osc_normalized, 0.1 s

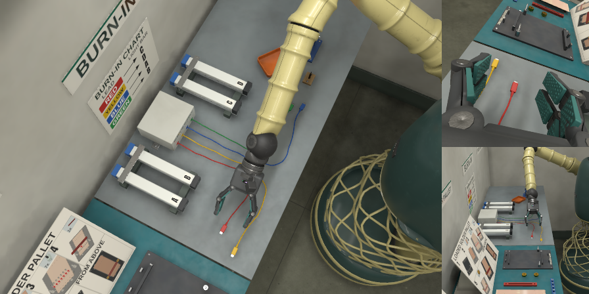R 571 373 90, 2 83 -56, 100 -1 2, 78. Camera 490 598 1307, 15 -31 -94, -92 -40 -2

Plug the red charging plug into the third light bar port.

[0.019, 0.007, -0.029, -0.004, 0.002, -0.042, -0.40]
